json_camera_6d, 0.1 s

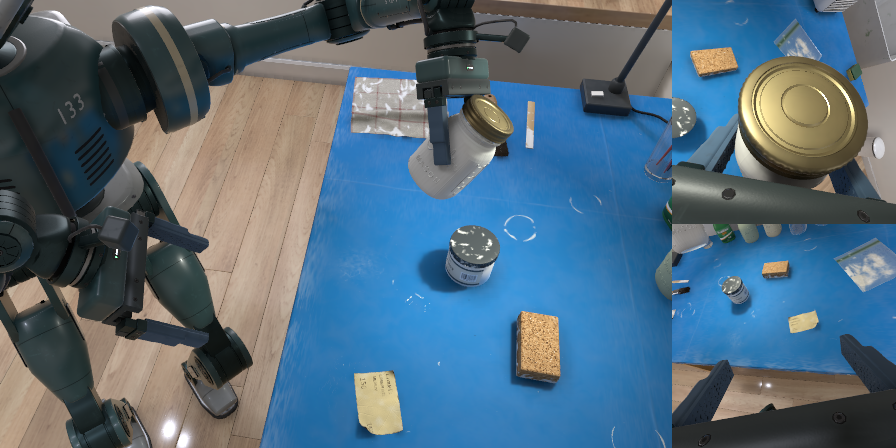R -159 73 682, 72 32 62, 12 82 -56, 110. L 163 -94 800, 10 99 14, -65 17 -74, 78. Camera 1668, 0 -63 -77
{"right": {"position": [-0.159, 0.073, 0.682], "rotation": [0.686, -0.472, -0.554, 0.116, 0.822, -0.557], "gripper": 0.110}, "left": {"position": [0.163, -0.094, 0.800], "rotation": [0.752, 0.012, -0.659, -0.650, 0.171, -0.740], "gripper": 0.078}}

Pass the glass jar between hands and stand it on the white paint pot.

{"right": {"position": [-0.185, 0.074, 0.651], "rotation": [0.699, -0.497, -0.514, 0.107, 0.783, -0.612], "gripper": 0.110}, "left": {"position": [0.185, -0.088, 0.829], "rotation": [0.669, -0.046, -0.742, -0.709, 0.261, -0.655], "gripper": 0.068}}
